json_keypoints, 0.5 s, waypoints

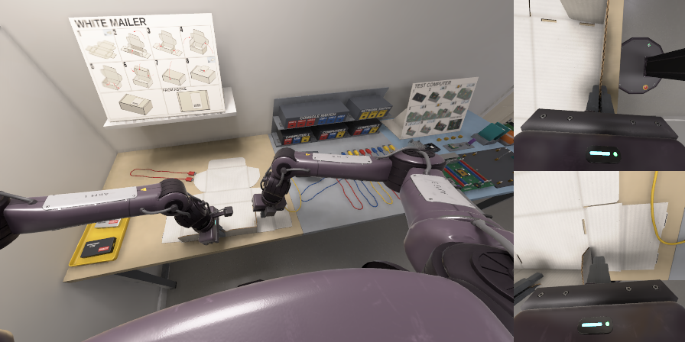R 400 -105 54, 1 17 -99, -10 -98 -17, 0. L 365 63 46, -2 -26 -97, -100 10 -1, 3. Base. Camera 129 -16 688, 60 -14 -78, -22 -98 0
{"right": {"points": [398.4, -124.9, 172.5, 401.1, -95.0, 55.9, 399.2, -114.6, 52.5]}, "left": {"points": [367.3, 94.0, 161.4, 353.6, 63.8, 45.4, 376.4, 61.7, 45.6]}, "base": [0.0, 0.0, 0.000]}

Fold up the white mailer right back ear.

{"right": {"points": [488.9, -173.6, 164.4, 490.7, -155.4, 45.2, 488.5, -178.7, 43.9]}, "left": {"points": [367.5, 92.6, 160.0, 352.0, 62.9, 44.1, 376.8, 60.4, 44.1]}, "base": [-0.1, 0.0, 0.000]}
